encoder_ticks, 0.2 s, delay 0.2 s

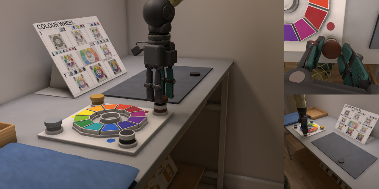R joints 139 25 32 128 -64 -43 75, 568 -118 72, 0 0 -100, -11 -99 0, 43. Torso joints 552. Camera 143 639 343, 52 -80 -30, -85 -53 -3
3629,2327,2411,3499,1324,1553,2897,43,552

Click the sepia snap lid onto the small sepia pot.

3623,2324,2405,3501,1315,1569,2903,33,552
